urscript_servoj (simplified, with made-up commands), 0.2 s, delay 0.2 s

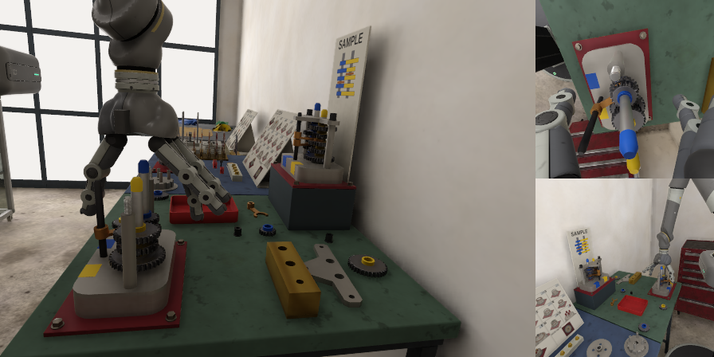R joints 28 30 -4 138 10 12 -25, 362 -192 117, 3 -2 -100, 93 -38 3, 149, tips 0 -87 177, 30 125 157, 0 86 179, -30 125 157. Torso joints 886. Base. Camera 356 -711 300, 37 89 -25, 93 -37 8
servoj([0.4933, 0.5168, -0.0782, 2.4087, 0.1673, 0.2165, -0.4446])
rq_move(5)
set_thumb([0.000, -0.087, 0.177])
set_index([0.030, 0.125, 0.157])
set_middle([0.000, 0.086, 0.179])
set_ring([-0.030, 0.125, 0.157])
set_torso([0.886])
set_base([0.000, 0.000, 0.0000])

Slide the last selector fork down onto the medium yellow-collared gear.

servoj([0.4884, 0.5047, -0.0834, 2.4111, 0.1622, 0.2278, -0.4449])
rq_move(18)
set_thumb([0.000, -0.080, 0.175])
set_middle([0.000, 0.078, 0.178])
